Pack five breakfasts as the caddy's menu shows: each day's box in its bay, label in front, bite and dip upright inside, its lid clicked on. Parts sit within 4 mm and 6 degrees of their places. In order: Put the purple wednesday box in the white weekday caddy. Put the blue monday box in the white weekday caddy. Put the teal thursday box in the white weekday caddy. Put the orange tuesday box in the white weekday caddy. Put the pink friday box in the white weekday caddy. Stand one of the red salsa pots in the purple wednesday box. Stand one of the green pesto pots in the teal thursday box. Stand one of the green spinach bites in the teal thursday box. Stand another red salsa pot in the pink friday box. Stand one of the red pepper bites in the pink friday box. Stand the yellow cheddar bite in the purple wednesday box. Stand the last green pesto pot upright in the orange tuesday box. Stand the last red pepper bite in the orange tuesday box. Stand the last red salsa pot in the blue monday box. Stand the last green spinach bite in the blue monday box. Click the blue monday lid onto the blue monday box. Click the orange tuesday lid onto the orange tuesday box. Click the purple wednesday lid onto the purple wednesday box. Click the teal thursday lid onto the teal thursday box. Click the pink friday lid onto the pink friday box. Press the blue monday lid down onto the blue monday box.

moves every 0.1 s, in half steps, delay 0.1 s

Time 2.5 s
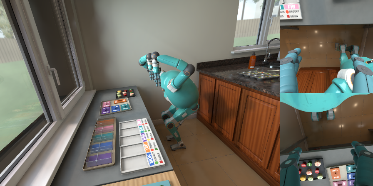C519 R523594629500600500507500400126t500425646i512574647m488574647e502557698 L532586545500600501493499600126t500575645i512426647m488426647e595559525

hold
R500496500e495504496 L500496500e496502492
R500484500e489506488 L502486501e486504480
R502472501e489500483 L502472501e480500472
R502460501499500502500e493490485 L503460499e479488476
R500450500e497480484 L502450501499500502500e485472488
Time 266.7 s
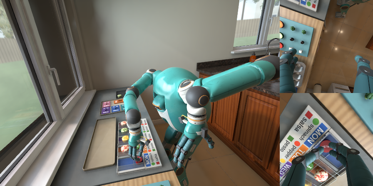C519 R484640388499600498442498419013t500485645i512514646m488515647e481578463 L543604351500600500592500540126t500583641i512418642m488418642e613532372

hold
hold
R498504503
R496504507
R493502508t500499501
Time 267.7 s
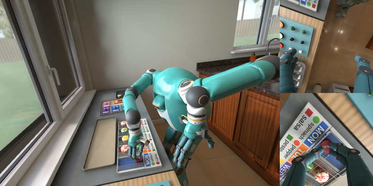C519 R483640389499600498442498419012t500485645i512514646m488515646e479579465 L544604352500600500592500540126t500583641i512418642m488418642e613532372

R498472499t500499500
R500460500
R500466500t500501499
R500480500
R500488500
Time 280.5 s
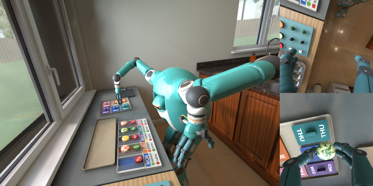C519 R442627543500600499513499401044t500468645i512527646m488530647e480548601 L543604352500600500592500540126t500583641i512418642m488418642e613532372

R521502368498474499500e398566441
R521502368497474501500
R522502366499472502500
R523502367500474500500
R522502366498474499500
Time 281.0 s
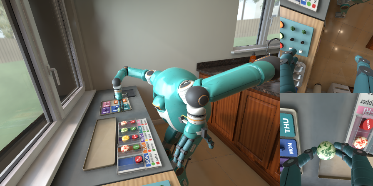C519 R447628506501600499538498408044t500468645i512527646m488530647e452566578 L543604352500600500592500540126t500583641i512418642m488418642e613533372

R522502366498474499500e435536368
R524502366498474499500e450526361
R523502364498472499500e465522356
R522502366498472499500e479518359
R523504367497474501500e493512360
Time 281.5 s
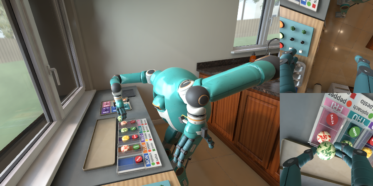C519 R453629469502600499560498420044t500468645i512527646m488530647e440574539 L544604351500600500592499540126t500583641i512418642m488418642e613533372

R524502366497474501500
R524502366500474500500
R523502367500474500500
R523502367497474501500
R523502367497474501500
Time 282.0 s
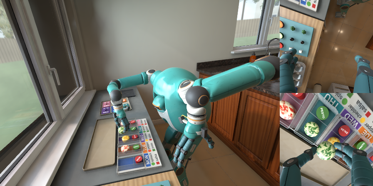C519 R459629432502600500578498437044t500468645i512527646m488530647e446575502 L543604351500600500592500540126t500583641i512418642m488418642e613533372

R522502369497474501500
R518502387497478501500
R514502410497482501500
R511500432497486501500
R507500449498490499500
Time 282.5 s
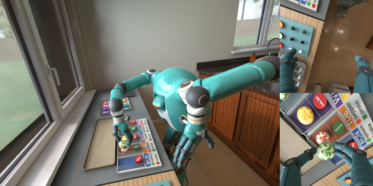C519 R465630402502600500589498455044t500468645i512527646m488530647e464573475 L544604351500600500592500540126t500583641i512418642m488418642e613533372

R504500470
R502500489497498501500
hold
hold
hold
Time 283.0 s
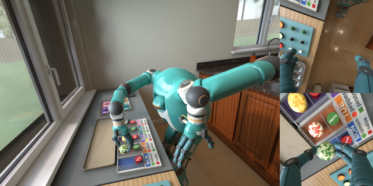C519 R465630397502600499591498458044t500468645i512527646m488530647e467572472 L543604352500600500592500540126t500583641i512418642m488418642e613533372

B501505500
B502512500
B503519500
B503520500
B503516500
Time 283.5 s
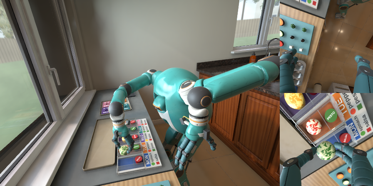C519 R466630391502600499591498458044t500468645i512527646m488530647e469572465 L545604346500600500592500540126t500583641i512418642m488418642e614533365

B502508500
R497498505500500500500
hold
hold
hold
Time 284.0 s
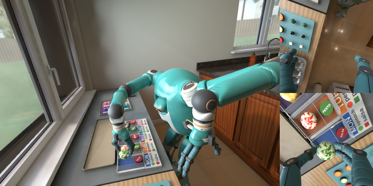C519 R467630388502600499591498458044t500468645i512527646m488530647e469572463 L545604343500600500592500540126t500583641i512418642m488418642e615533363

hold
hold
hold
R500506500
R500512500
R502514501
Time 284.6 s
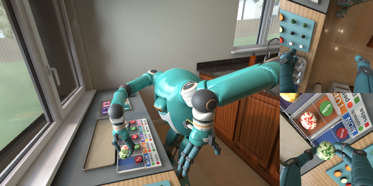C519 R467631388502600499591498458044t500468645i512527646m488530647e469573463 L545604343500600500592500540126t500583641i512418642m488418642e615533363

R502512501
R500508500
hold
hold
hold
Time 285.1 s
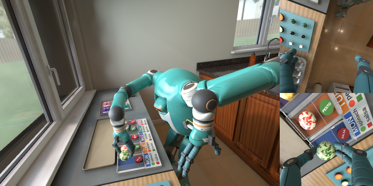C519 R467633388502600499591498458044t500468645i512527646m488530647e469574463 L545604343500600500592500540126t500583641i512418642m488418642e615533363

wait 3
R502512501
R503524502
R503530502
R502530501
R502528501
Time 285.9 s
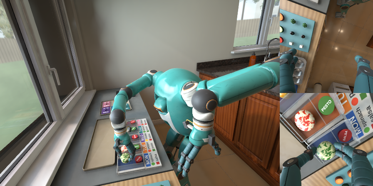C519 R467639388502600499591498458044t500468645i512527646m488530647e469578464 L545604343500600500592500540126t500583641i512418642m488418642e615533363

R500522500
hold
R500502500
R500500500
hold
Rt500503500m500496499
Rt500501500i500499500m500499500
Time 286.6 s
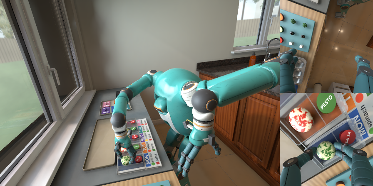C519 R468642388502600499591498458044t500468645i512527646m488530647e470579464 L545604343500600500592500540126t500583641i512418642m488418642e615533363

Rt500499500i500501500m500501500
Rt500498500i500503500m500502500
Rm500502500
hold
Ri500502500
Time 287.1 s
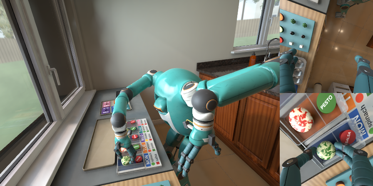C519 R468642388502600499591498458048t500466645i512529646m488532647e470579464 L545604343500600500592500540126t500583641i512418642m488418642e615533363

Rt500501500i500503500
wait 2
R500488500
R500474500
R499452502
R499436506498504499500t500504500i500496500m500496500
